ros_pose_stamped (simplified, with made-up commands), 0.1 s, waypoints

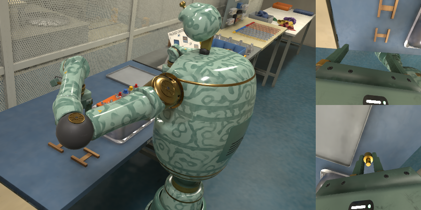R 468 -438 63, 0 0 -100, -69 -72 0, 24. L 294 382 211, 0 0 -100, 0 -100 0, 110. Base. Camera -458 963 839, 50 -72 -48, -76 -63 15
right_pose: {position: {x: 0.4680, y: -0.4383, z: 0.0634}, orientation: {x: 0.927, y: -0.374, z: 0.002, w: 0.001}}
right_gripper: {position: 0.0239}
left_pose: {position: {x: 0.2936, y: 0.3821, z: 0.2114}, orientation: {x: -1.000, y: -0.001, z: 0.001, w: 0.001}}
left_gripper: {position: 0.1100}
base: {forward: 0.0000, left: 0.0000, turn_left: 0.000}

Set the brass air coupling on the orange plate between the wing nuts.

right_pose: {position: {x: 0.4660, y: -0.3539, z: 0.1099}, orientation: {x: 0.999, y: -0.033, z: -0.003, w: 0.000}}
right_gripper: {position: 0.0154}
left_pose: {position: {x: 0.2938, y: 0.3825, z: 0.2111}, orientation: {x: -1.000, y: 0.000, z: 0.000, w: 0.000}}
base: {forward: 0.0004, left: 0.0002, turn_left: -0.001}
